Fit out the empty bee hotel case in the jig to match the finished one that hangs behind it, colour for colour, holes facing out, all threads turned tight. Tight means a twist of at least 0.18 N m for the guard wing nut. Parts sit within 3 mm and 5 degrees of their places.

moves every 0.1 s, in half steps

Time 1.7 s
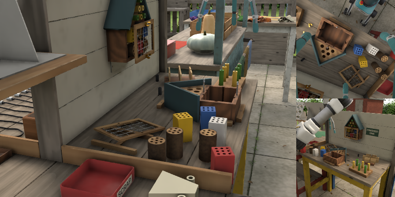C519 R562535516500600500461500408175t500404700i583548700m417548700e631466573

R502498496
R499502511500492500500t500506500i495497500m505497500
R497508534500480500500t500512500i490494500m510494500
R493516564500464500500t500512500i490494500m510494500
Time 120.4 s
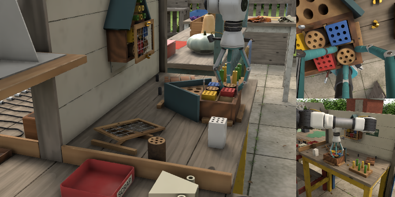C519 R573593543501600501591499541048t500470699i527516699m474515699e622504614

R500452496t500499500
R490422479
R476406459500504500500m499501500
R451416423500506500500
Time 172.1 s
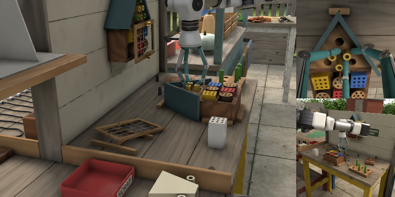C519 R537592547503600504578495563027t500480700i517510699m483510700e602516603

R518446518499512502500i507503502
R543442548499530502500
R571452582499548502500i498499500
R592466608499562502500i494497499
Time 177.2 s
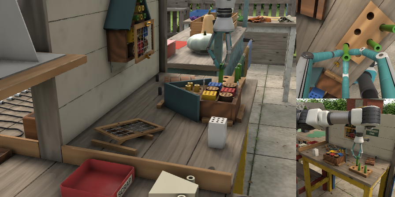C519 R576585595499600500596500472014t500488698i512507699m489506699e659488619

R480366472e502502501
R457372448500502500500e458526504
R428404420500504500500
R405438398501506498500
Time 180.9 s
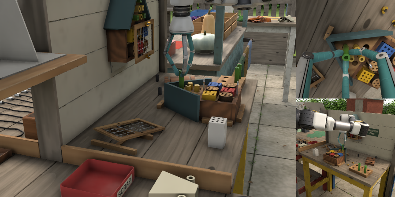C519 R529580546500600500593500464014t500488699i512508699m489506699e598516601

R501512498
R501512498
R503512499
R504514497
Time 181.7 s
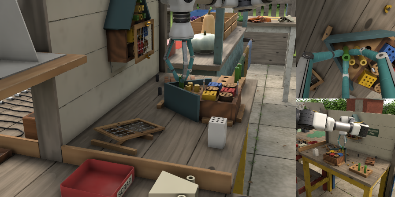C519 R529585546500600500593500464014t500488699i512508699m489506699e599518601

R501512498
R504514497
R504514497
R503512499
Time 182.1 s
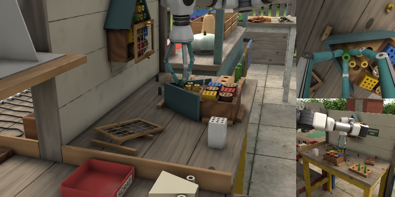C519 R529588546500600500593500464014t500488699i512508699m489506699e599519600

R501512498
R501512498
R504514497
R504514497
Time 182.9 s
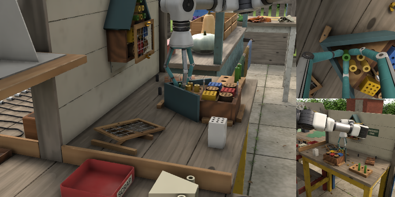C519 R529592546500600500593500464014t500488699i513507699m489507699e599520600

hold
R503498499
R503496499t500510497i481492493m518491493
hold
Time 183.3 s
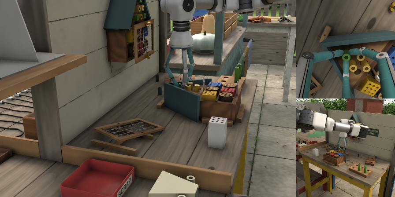C519 R529592546500600500593500464014t500488699i513507699m489507699e599520600

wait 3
Rt500508498i486493495m514493495
Rt500503499i495497498m505498498
Rt500499500i501500500m499500500
Rt500499500i501501500m499501500
Rt500498500i501501500m499501500
Rt500498500i501501500m499501500
Rt500497500i502501500m498501500
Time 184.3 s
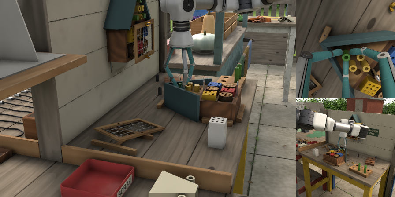C519 R529592546500600500593500464019t500485699i515509699m487508699e599520600

Rt500497500m498501500
Ri501500500m498501500
hold
R502494496t500499500m499500500
R503474499
R509452504
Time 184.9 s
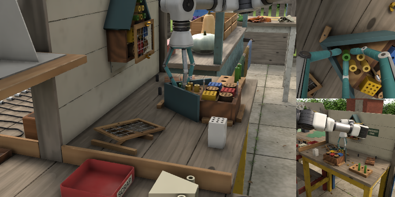C519 R529592546500600500593500464024t500482699i516510699m484509699e599520600

R534440526
R566442552500498500500
R596456581
R615470597501496498500
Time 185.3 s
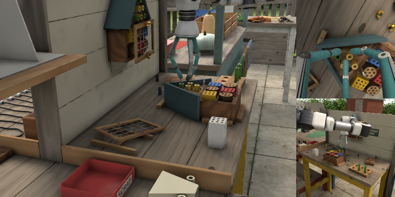C519 R534584551500600500593500464025t500481699i516510699m484509699e607515606

R624482606501496498500
R626490606501494498500
R626494606498494499500
R629494606
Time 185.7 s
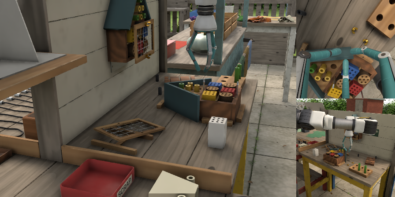C519 R555582569500600501594500467025t500481699i516510699m484509699e630504617

R629496606498496499500
R627496605500496500500e660394505
R626498606500494500500e654400491
R624498606e644410479
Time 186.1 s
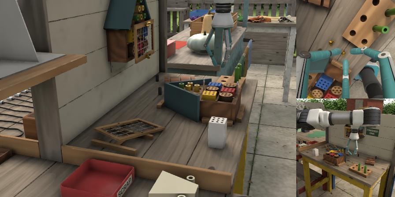C519 R575582586500600500595500470025t500481699i516510699m484509699e655487619

R619502598500496500500e630422472
R605506585500496500500
R580514564
R552518543
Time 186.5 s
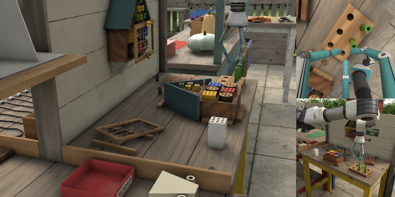C519 R590582599500600500596500472025t500481699i516510699m484509699e674476614

R529516523
hold
hold
hold
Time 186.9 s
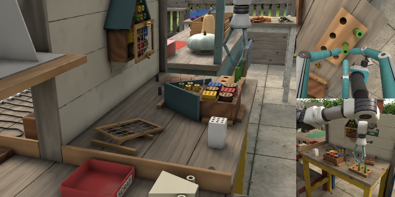C519 R596585604500600500596500472025t500481699i516510699m484509699e676475613

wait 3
R499498497
hold
hold
R496516498t500496500i503502500m496502500
R496532498
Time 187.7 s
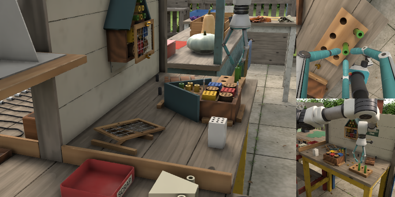C519 R595586604500600500596500472029t500479699i518511699m482510699e676475613

R496546498501498498500
R498546499i501500500
R501532498
hold
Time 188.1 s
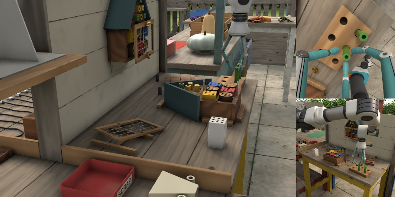C519 R595593604501600500596499473032t500477699i519511699m480511700e672477615

hold
hold
hold
Rt500505500i496498500m504497500
hold
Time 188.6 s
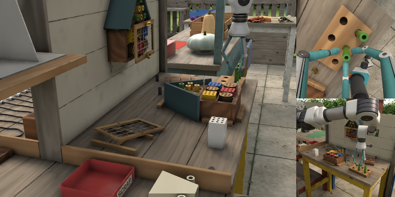C519 R595593604501600500596499473027t500480699i517510699m482510700e672477615

Rt500505500i496498500m504498500
Rt500505500i496498500m505498500
Ri496498500m505498500
Rt500505500i496498500m504497500
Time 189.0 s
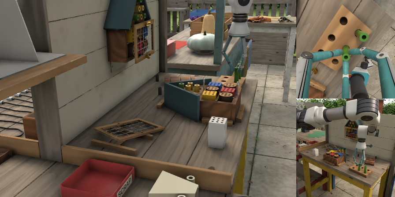C519 R595593604501600500596499473017t500486699i513508700m487508700e672477615

Rt500505500i501500500m501500500
Rt500503499i495497498m506497498
Rt500507497i488493495m513493495
Rt500511495i481489492m519488492
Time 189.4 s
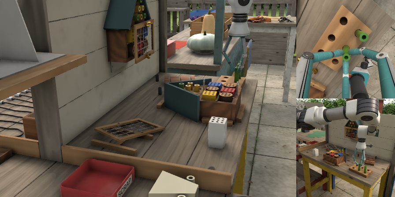C519 R595593604501600500596499473015t500488699i513507699m488507700e672477615

R502486496t500512495m518489492
R502464496i482491493
R501432498m518490492e529492492
R499398497
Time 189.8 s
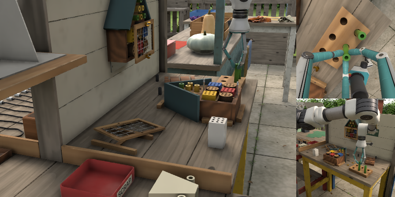C519 R595588604501600500596499473013t500489698i512507699m488507699e674476614

R499374493
R493356488500496500500
R477364464500488500500
R454392435500476500500
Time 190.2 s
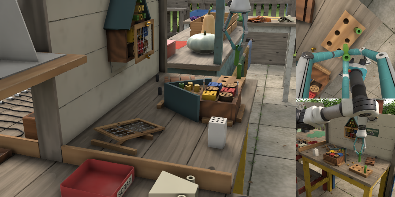C519 R594569603500600501597500475013t500489698i512507699m488507699e679472612

R430430406498464499500
R412464385498456499500e388558537
R403484376498454499500e363582538
R403494372500452500500
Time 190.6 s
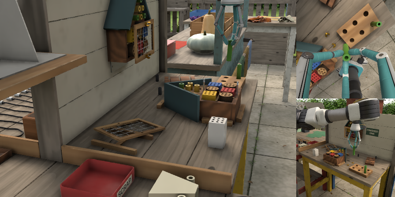C519 R580560585501600500600499498013t500489698i512507699m488507699e665479617

R403498370500452500500i482492493m519491492
R403498370500450500500
R402498369500452500500
R402498369499452502500
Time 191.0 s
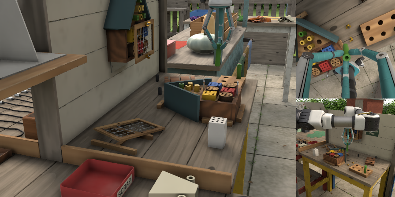C519 R564561565501600500597499525013t500489698i512507699m489507699e637498618

R402498367499452502500
R404498368499450502500e335584428
R406502369500450500500e348550423
R407510372500452500500e364520422
